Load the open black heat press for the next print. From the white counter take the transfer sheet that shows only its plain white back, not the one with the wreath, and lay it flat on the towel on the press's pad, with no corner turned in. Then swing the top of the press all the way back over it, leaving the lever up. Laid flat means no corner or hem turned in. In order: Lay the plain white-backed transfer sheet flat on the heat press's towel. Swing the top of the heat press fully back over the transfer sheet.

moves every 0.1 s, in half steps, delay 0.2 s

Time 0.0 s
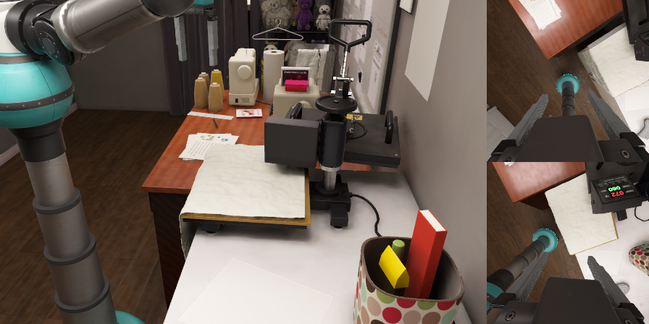C529 R468560483501600499584499445080e465512418 L420546543500600501584500446080e356498562

hold
R503504494500504500500
R505508487500508500496e496512487
R509518475500514500500e487510474
R512528461500520500500e470498460
R515534452500526500496e455482452
R520544443500532500500e442474450
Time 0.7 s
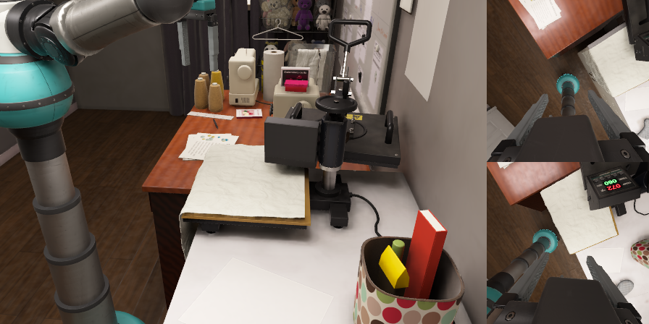C529 R469562481500600499580499441076e464515415 L420547543500600501584500446080e356498562

R523554437500536500496e438474452
R522560433500536500500
R523562431500536500496
R524566433500538500500
R524568436499538499497
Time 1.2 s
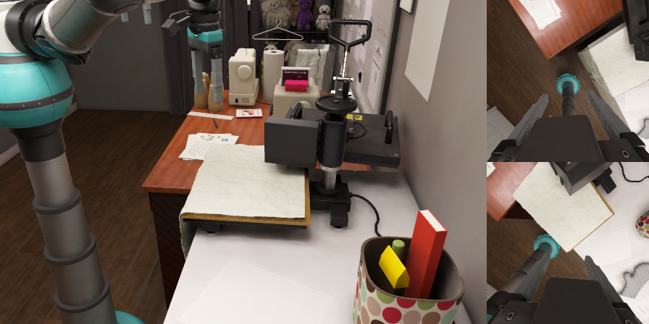C529 R475577463500600500557500418065e449509402 L420546543500600501584500446080e356498562

R523570437499536499500
R523572437500536500496
R523574437500536500500
R521576438500536500496
R520576443500536500500
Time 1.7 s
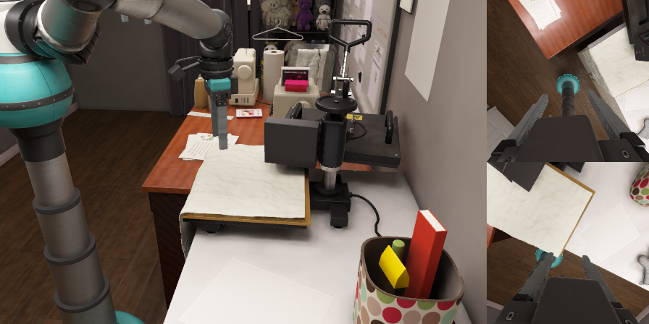C529 R480594447500600500528500404057e442507398 L420546543500600501584500446080e356498562

R520578445500538500497
R520578448499538499500
R518578450499536499500
R517580454500536500500
R517580457500536500500
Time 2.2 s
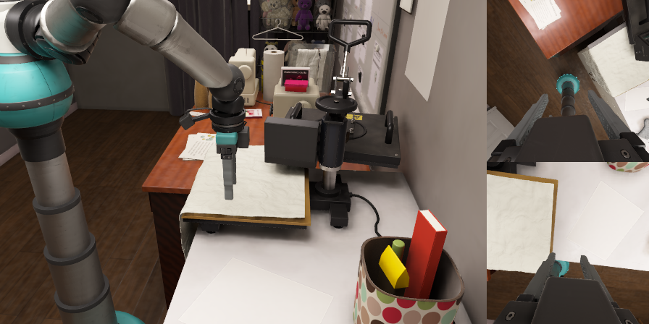C529 R486618430500600500490500400050e446512398 L420546543500600501584500446080e356498562

R515578461500536500500
R514576465500536500500
R511572471500532500500
R508564476499524499500
R506548483499512499500
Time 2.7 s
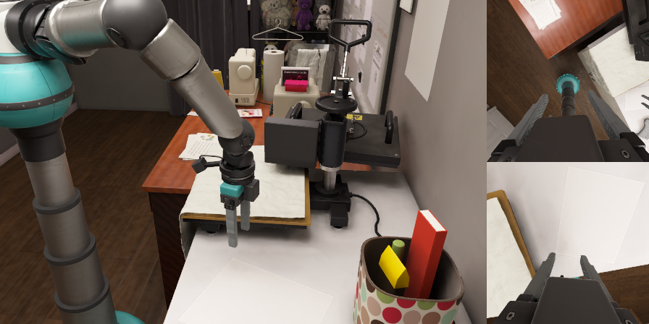C529 R490640419499600500458500409050e455522402 L420546543500600501584500446080e356498562

R503532489500504500500
R502514496
hold
hold
R500508503
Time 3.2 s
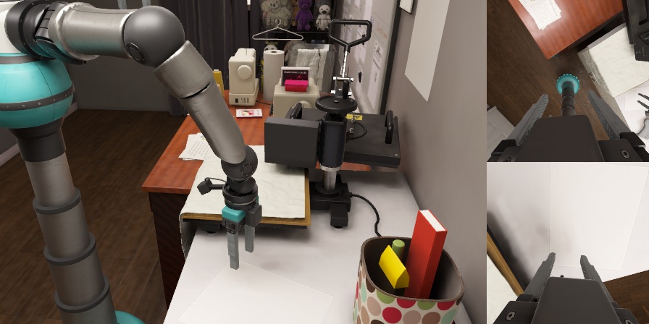C529 R491650415500600500450500413050e460529405 L420546543500600501584500446080e356498562

R498520504
R498536507500498500500
R498548507500496500500
R498548507
R500538503
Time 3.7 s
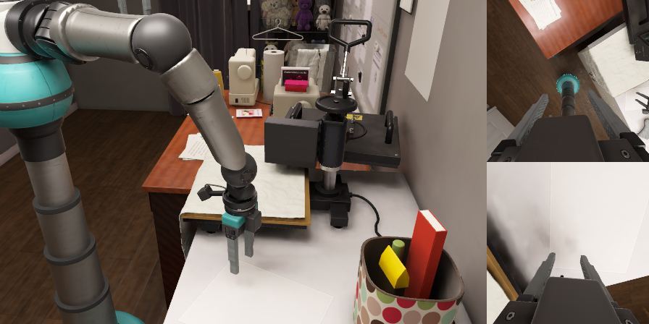C529 R490655417500600500451500413050e463532407 L420546543500600501584500446080e356498562

R500528500
R501520501
R500512500499500499500
R500504500
hold
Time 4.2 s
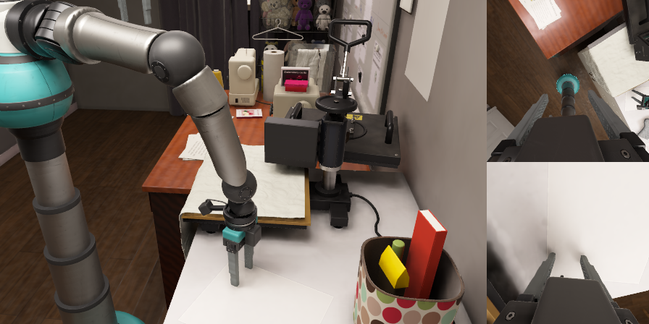C529 R490664417500600500452500412050e467540413 L420546543500600501584500446080e356498562

hold
R500504500
R500506500
R500506500
hold
hold
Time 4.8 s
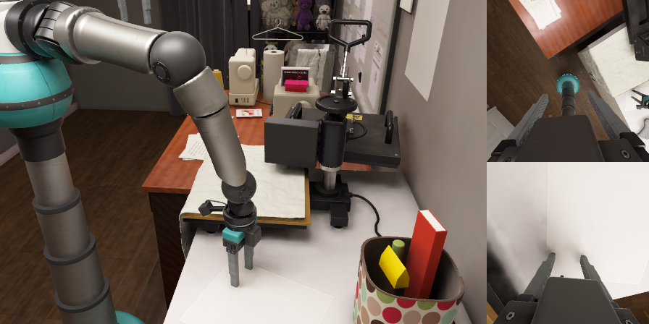C529 R490664417500600499452499412050e467540413 L419546543500600501584500446080e356498562

R499506499501500499492
R497506497501500499483
R500504500
R500504503503500500490
R499504501
R499504501501498499490
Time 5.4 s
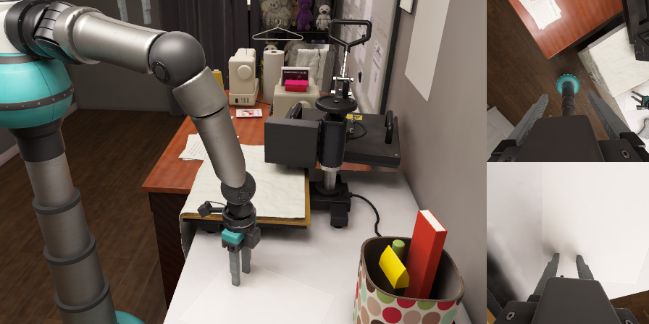C529 R490664416500600499452499412033e467540413 L419546543500600501584500446080e356498562

R499504499
R499504501501500499491
R500504500
R499504501
R499504499501500499495
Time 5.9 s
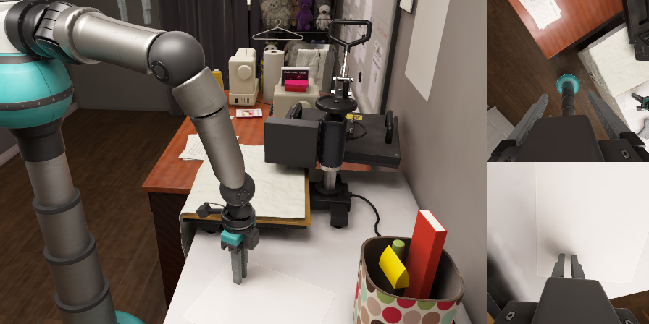C529 R489664415499600499452499412008e467540413 L420546543500600501584500446080e356498562

hold
R500504500
R499504499
R497494500
R496482501
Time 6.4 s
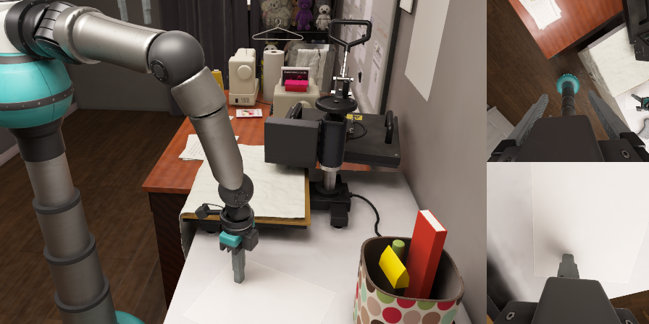C529 R489664414500600499452499412000e467540413 L419546543500600501584500446080e356498562

R494464506500498500500
R493448510500494500500
R490438512500486500500
R487436515500478500500
R484436515500472500500
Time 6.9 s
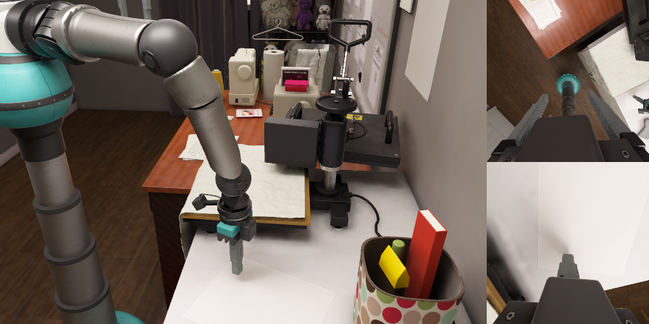C529 R487657415500600500454500411000e464533409 L420546543500600501584500446080e356498562

R483440517500470500500
R483444517500470500500
R485448517501472501500
R488462511501480501500
R493478507500488500500
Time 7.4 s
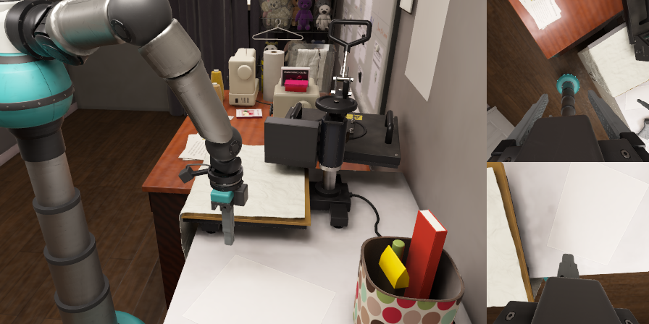C529 R484640419501600500477500403000e456520403 L420546543500600501584500446080e356498562

R497490503
R499498501
hold
hold
R504510499500504500508
R509522497500510500518
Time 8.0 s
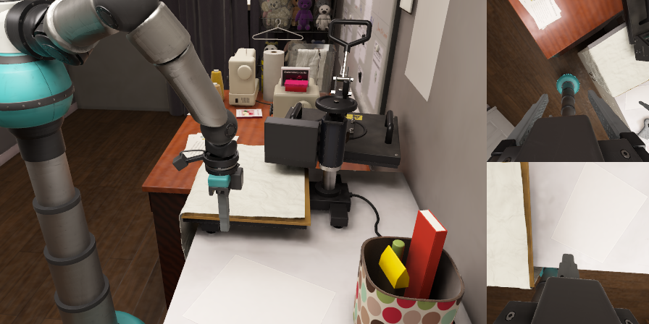C529 R482634421500600500488500401000e453515402 L420546543500600501584500446080e356498562

R514538495500516503500
R520552492499524501524
R523560492500528500500
R523562492500528500520
R523562492500528500500
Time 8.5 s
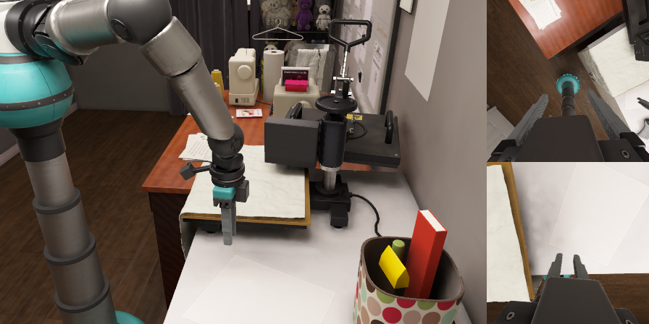C529 R485642420499600500476499403026e458522404 L420546543500600501584500446080e356498562

R521560491500526500509
R517556492500520500500
R510550496500512500500
R504540499
R501528499
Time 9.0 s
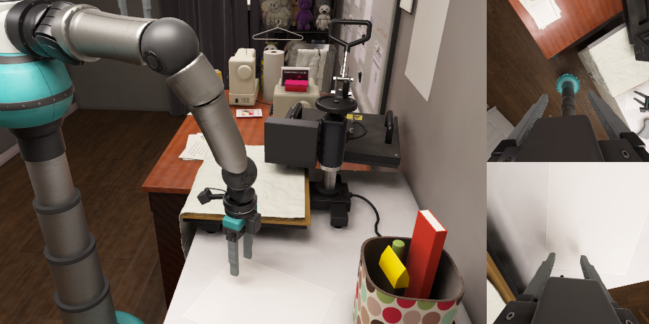C529 R490658418499600500453499412050e466536411 L420546543500600501584500446080e356498562

R500514497499500499500
hold
hold
R499506499500500500490
R497506497500500500490
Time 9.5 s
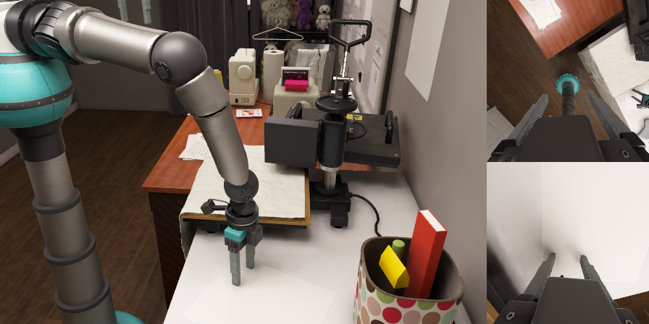C529 R491664418499600499451499413050e468541414 L419546543500600501584500446080e356498562

R496506496500498500490
R494506497501498501490
R494506497501500501490
R496506498500500500490
R496506498500498500490
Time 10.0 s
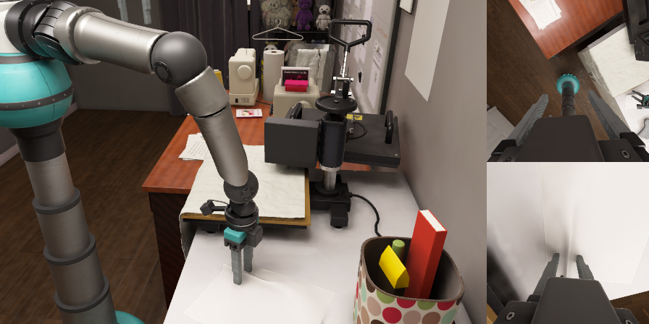C529 R491664417499600499451499413031e468540414 L419547543500600501584500446080e356498562

R496506498500498500490
R496506498500500500490
R496506498501500501493
R494506497501500501495
R494506497
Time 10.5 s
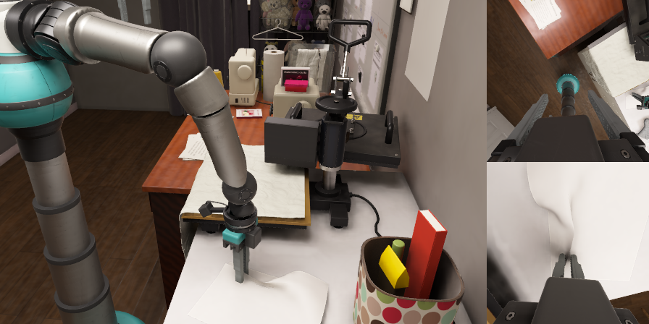C529 R490664416499600499451499413010e468540414 L419547543500600501584500446080e356498562

R493506496
R493504496
R492494497
R493482501
R494462506500496500500
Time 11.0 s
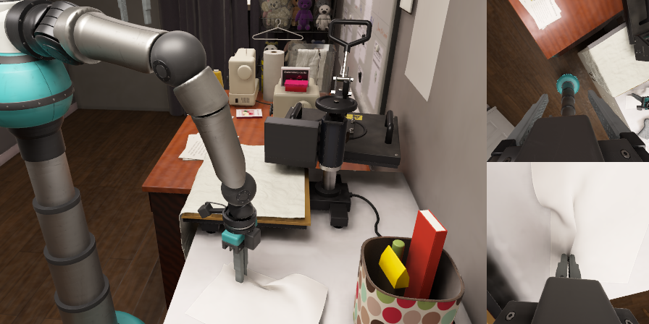C529 R490664415499600500451499413003e468540414 L420547543500600501584500446080e356498562

R491446508500492500500
R488438511500486500500
R485436514500478500500
R484438515500472500500e468448475
R484440515501470499500
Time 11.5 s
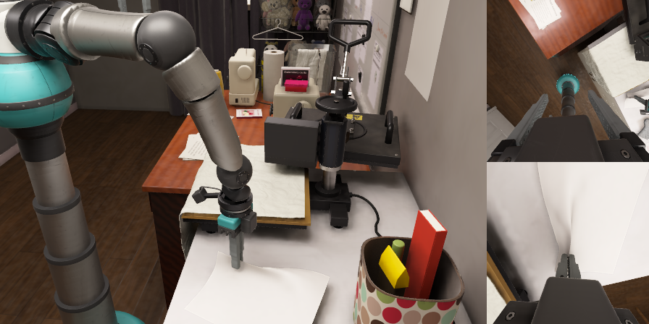C529 R487653417499600499457499410002e463530409 L420546543500600501584500446080e356498562

R484444515501470499500
R484448512500472500500
R488462511500478500500
R493478507500486500500
R498490504
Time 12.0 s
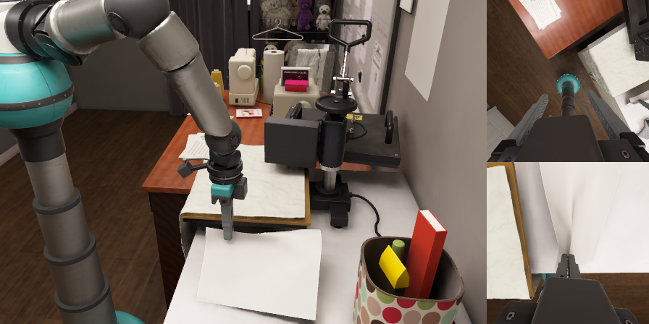C529 R483637420500600500482500402002e455517403 L420546543500600501584500446080e356498562

hold
hold
R497502511501500501500
R494500528
R489500552500500503500
